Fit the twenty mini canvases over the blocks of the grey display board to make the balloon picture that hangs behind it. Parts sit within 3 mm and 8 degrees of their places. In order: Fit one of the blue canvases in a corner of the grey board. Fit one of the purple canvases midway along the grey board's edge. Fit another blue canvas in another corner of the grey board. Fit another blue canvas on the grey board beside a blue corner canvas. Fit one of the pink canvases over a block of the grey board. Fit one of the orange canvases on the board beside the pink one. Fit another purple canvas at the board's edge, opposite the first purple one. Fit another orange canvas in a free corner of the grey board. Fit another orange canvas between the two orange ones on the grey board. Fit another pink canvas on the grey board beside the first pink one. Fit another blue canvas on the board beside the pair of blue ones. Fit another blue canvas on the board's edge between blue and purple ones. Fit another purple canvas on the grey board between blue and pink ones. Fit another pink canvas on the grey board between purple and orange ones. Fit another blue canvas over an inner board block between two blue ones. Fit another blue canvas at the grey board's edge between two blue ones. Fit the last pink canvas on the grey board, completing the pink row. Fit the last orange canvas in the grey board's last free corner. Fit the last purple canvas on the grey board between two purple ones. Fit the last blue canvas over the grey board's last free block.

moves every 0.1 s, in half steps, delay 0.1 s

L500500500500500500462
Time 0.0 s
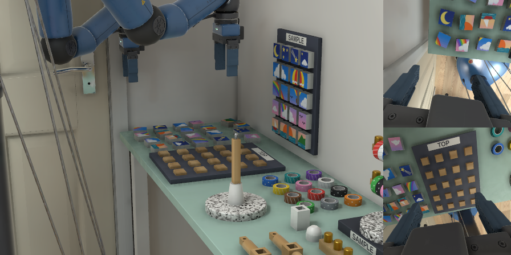C515 R523578678500600500527500404094e474538618 L450594744500600500527500404094e410559679

L508500494
L520500484500502500500
L544500469500506500500
L569500450500510500500
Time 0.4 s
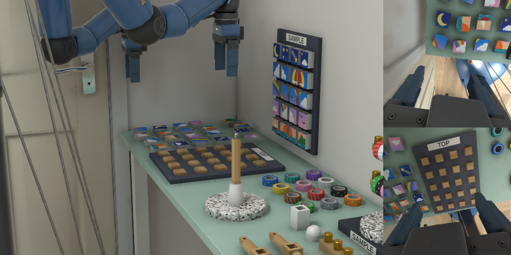C515 R523578678500600500527500404094e474538618 L453594742500600500526500403070e410559679

L583500439500510500500
L588500436500510500500
L574500445500510498500
L549500464498506498500
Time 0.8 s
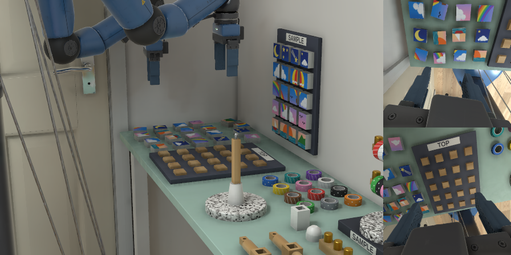C515 R523578678500600500527500404094e474538618 L471594729499600501518501402056e412559680

L525498481
L508498494498502500500
hold
hold
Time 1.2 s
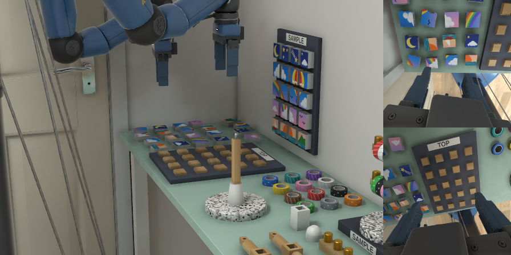C515 R523578678500600500527500404094e474538618 L476594726500600500516500401056e414558681

hold
B502505502
B507517507
B512531513
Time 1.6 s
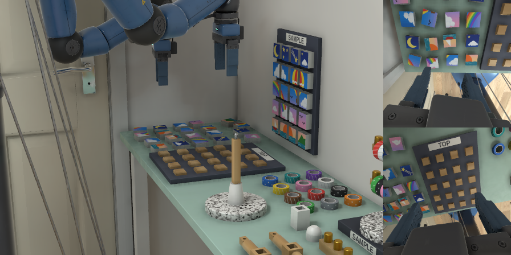C515 R523578679500600500527500404094e474538619 L476594727500600500516500401056e414558682

B516542517
B518545518
B516540516
B511528512
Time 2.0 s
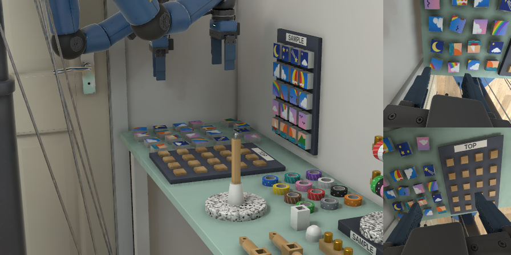C515 R521578706500600500532500405094e475538639 L472595751500600499521499402056e413558700

B504512505
hold
hold
hold
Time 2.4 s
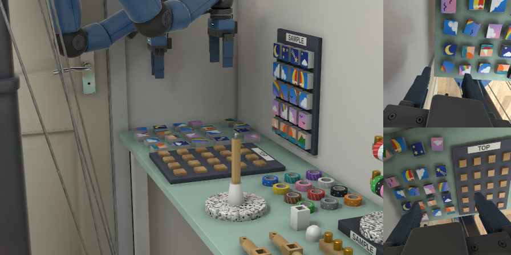C515 R520578713500600499533499406094e476538650 L471595757500600499522499403056e412558708

hold
hold
hold
hold
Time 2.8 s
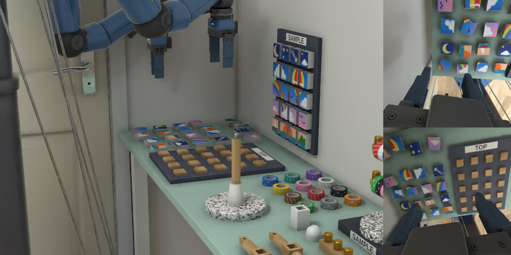C515 R521578712500600500533500406094e476538648 L471594756500600500522500403056e412558707

hold
hold
B500500500
R500506502e500506500 L500506500e500506500
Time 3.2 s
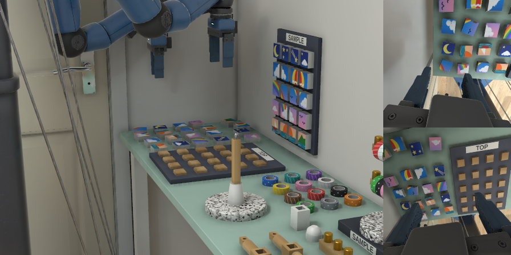C515 R520578712500600500533500406094e476538649 L471594756500600500522500403056e412558708

R501520506e500520500 L501522506e500520500
R501534506e500534500 L501536506e500534500
R500546500e500542500 L500544502e500540500
R499550496e498542498 L499548496e498542498
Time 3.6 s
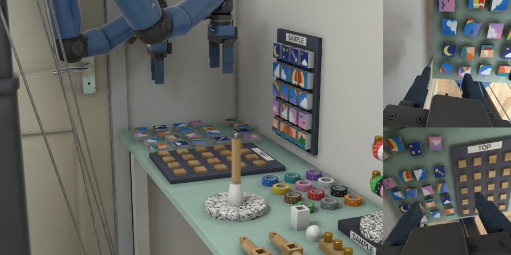C515 R520584713500600500533500406094e476542649 L471600757500600499522499403056e412562708

R499546496e498542498 L499546496e498540498
R500540498e500540500 L500540498e500540500
R500538502e500540500 L500538500e500540500
R500538502e500540500 L500538502e500540500
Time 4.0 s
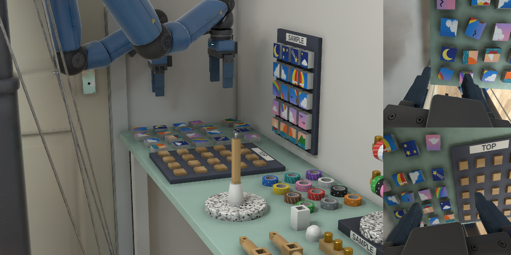C515 R520594712500600500533500406094e475551649 L471610756500600500522500403056e411571708

R500538502e500540500 L500540502e500540500
R500538500e500540500 L500540500e500540500
R500538498e500540500 L500538498e500540500
R500536498e500540500 L500536498e500540500
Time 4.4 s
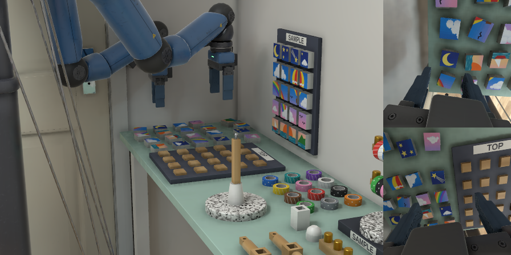C515 R520603713500600500533500406094e475560649 L471619757500600500522500403056e411580708

R500530500e502540502 L500530500e502540502
R500518500e502530502 L500518500e503532503
hold
hold
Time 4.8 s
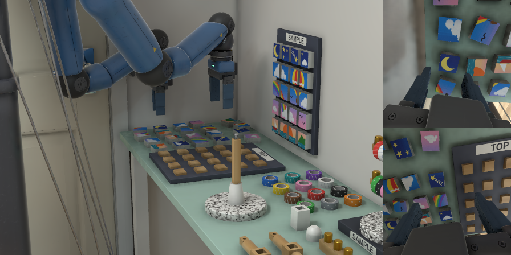C515 R521608713500600500533500406094e476568649 L471625756500600500522500403056e412589708

R498500500 L498500500
hold
hold
L500502500500500500495
L502504498
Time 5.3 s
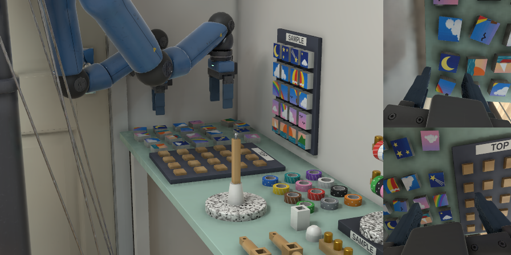C515 R520608713500600500533500406094e476568649 L471624756500600500522500403056e412589708

L503512497
L503518495
L503522497
L502520498
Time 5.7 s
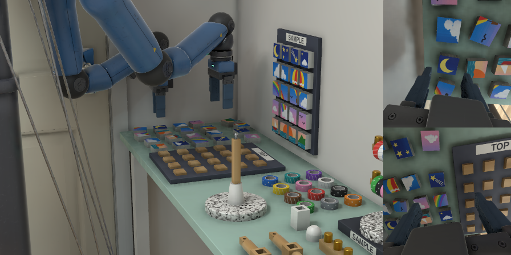C515 R520608713500600500533500406094e476568649 L471627756500600500522500403051e411589708

L500512498
hold
hold
hold
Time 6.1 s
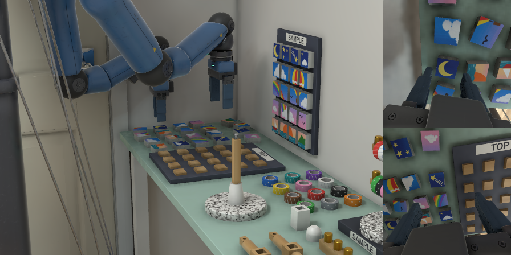C515 R520608713500600500533500406094e476568649 L472630756500600500522500403051e411589707

L500516500500498500500
L500534502
L500540500
L500536500
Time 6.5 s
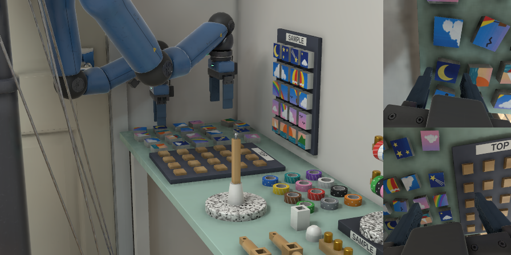C515 R520608713500600500533500406094e476568649 L472635756500600500523500403051e410589707

L500526500
L500518500
hold
L500502500
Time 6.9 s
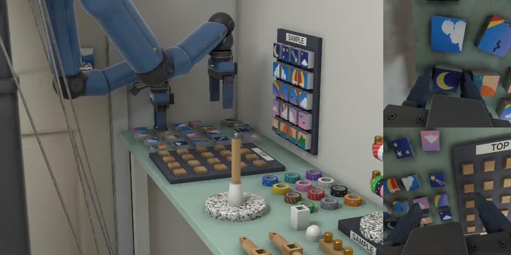C515 R520608713500600500533500406094e476568649 L472640756500600499523500403051e410589706

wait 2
L500498500500500500460
L500498500500500500460
L500500500502500500460
hold
L500500500500500500460
L500500500500500500490
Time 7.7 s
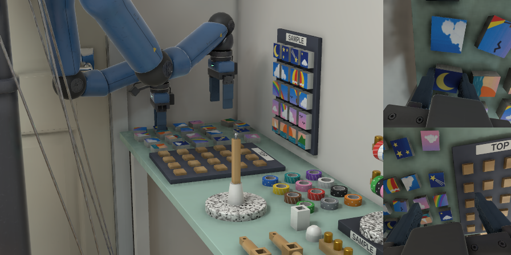C515 R520608713500600500533500406094e476568649 L472640756500600500523500403042e410589706

R504500493 L498486500500500500490
R509502479 L498464500500500500490
R516506454 L505446495
R529508427 L513432489
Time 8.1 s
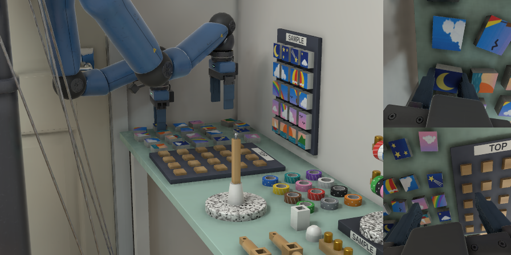C515 R521608711500600500533500406094e476569648 L472637756500600500523500403041e410589706

R538512404 L526440475
R545516389 L542466458500498500500
R547518381 L558488443
R548518380 L570496434498498500500
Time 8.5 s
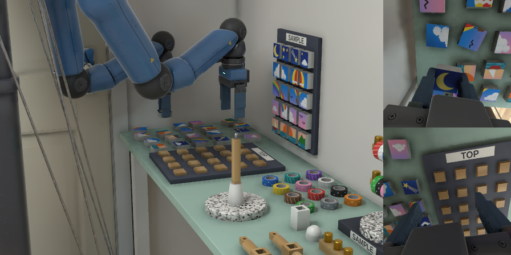C515 R529611691500600500533500406094e476575636 L477625751500600501524501403041e413589708

R550520380 L576500427498498500500
R549522382 L578500425498496498500
R547522381 L580500426
R547522381 L580500426498498500500
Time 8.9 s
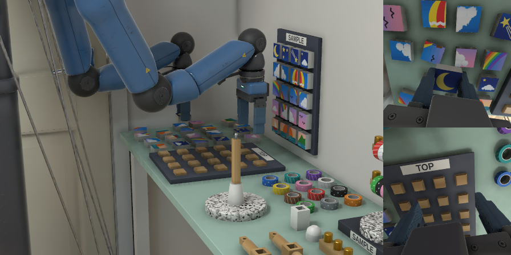C515 R540615665500600500533500406094e476580623 L494625735500600500526500403041e422588709

R547522381 L580500426500498500500
R549522382 L578500425500496500500
R550520380 L578498425
R550516380 L580498426498498498500
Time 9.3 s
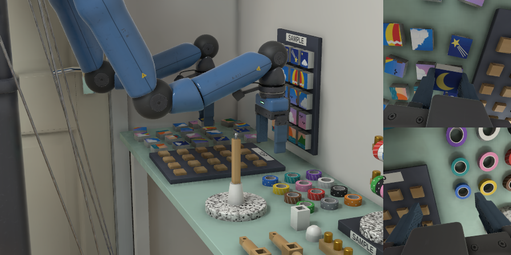C515 R551621639500600500533501406094e478581614 L511625719499600501528501404041e435584708

R546514387 L575502431498498498500
R541512399 L563510440
R533510419 L547516455500498500500
R522504448 L531516472
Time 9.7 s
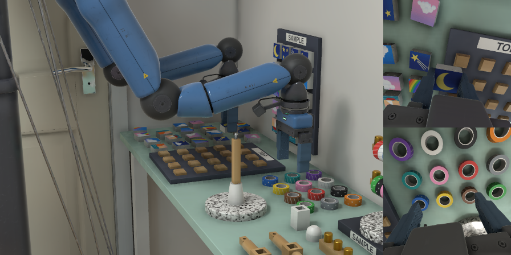C515 R562624614499600500533501406094e484579606 L528626704500600500529500404041e449579704

R510502474 L516512485
R504498491 L505506495498500498500
hold
hold
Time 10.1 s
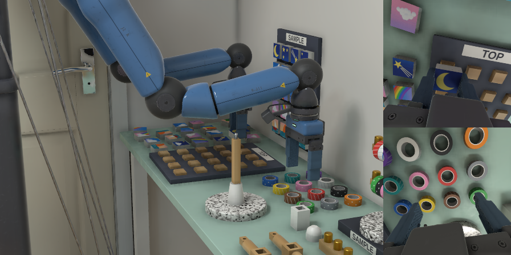C515 R565625606500600500533500406094e486578603 L532629700500600500530500405041e453576702

hold
L500512500
L500522500
L500524502
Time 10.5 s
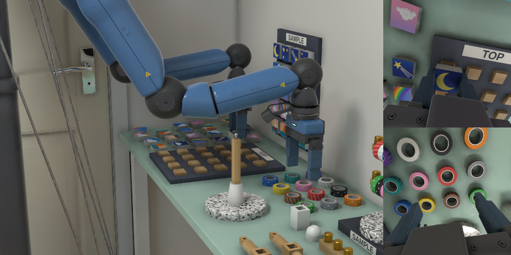C515 R565625606500600500533500406094e486578603 L532630700500600500530500405041e452576702

L500522502
L500518500
L500514500
L500512500
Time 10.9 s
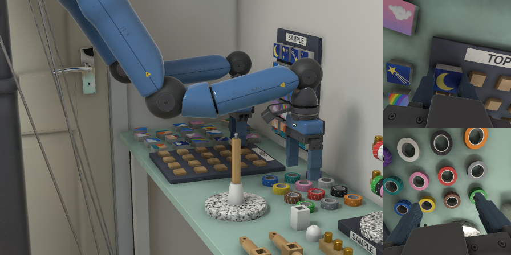C515 R565625606500600500533500406094e486578603 L532635700500600500530500405041e452577702

L500510500
hold
hold
L500502500500500500510
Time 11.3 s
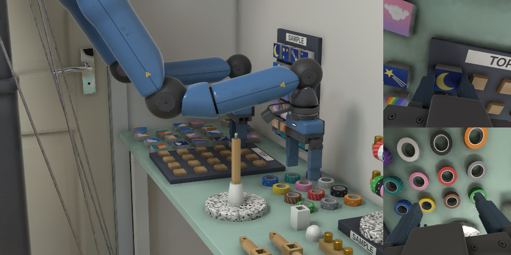C515 R565625606500600500533500406094e486578603 L532637700500600500530500405041e453576702

L500502500500500500505
hold
R500500500
hold
hold
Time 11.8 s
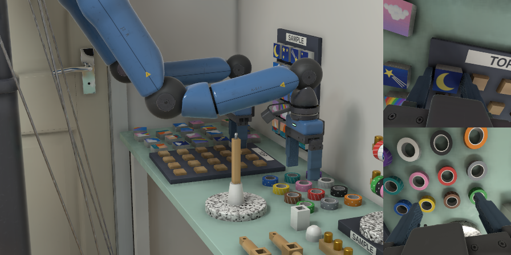C515 R565625606500600500533500406094e486578603 L532637700500600500530500405046e453576702

L500494500
L500474500
L498452502
L484448509
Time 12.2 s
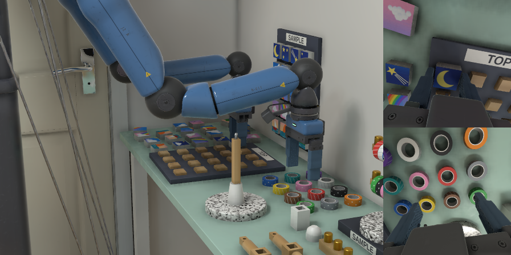C515 R565625606500600500533500406094e486578603 L532633700500600500530500405046e452576702

L467458517500498500500
L440476531500496500500
L416494545500496500500
L405508550500496502500
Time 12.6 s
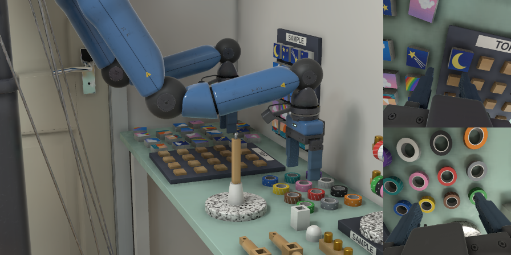C515 R565625606500600500533500406094e486578603 L523626705501600500532500405046e446580704

L409514549500494502500
L432518536
L460518522
L481512510
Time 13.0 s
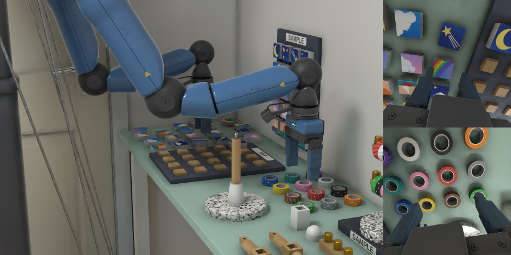C515 R565625607500600500533500406094e486578603 L506629714500600500534499406046e429586706

hold
hold
hold
L500516500500498500508
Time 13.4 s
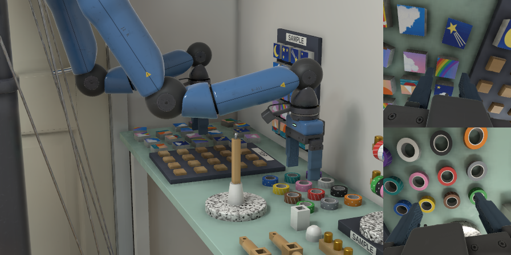C515 R565625606500600500533500406094e486578603 L504630715500600500534500406046e427587706

L500534500
L500540500
L502536500
L500528500
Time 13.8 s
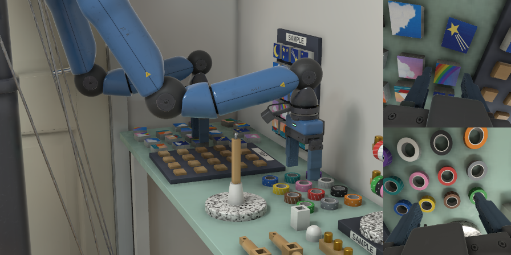C515 R565625606500600500533500406094e486578603 L505637715500600500535500406054e426587706

L500518500
L500508500
hold
hold
